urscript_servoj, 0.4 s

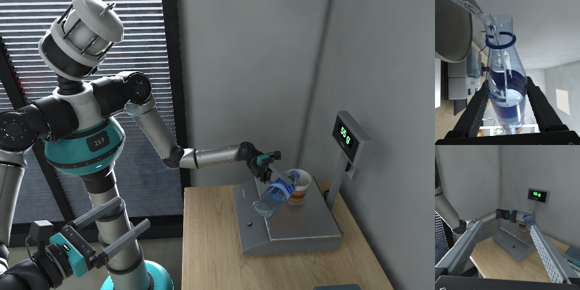R joints 36 38 -7 91 -53 88 -54, 407 -119 428, -5 100 -7, 100 4 -5, 80. L joints 14 9 36 87 -98 59 19, 537 320 255, 93 -37 2, 0 6 100, 55. Torso joints 442. Camera 812 -308 891, -54 61 -58, 75 66 0
servoj([0.6358, 0.6704, -0.1192, 1.5920, -0.9320, 1.5404, -0.9414]) # right
rq_move(0) # right
servoj([0.2465, 0.1602, 0.6287, 1.5197, -1.7101, 1.0372, 0.3239]) # left
rq_move(81) # left
set_torso([0.442])

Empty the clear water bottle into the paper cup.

servoj([0.2510, 0.1575, 0.6367, 1.5144, -1.6930, 1.0399, 0.3442]) # left
rq_move(98) # left
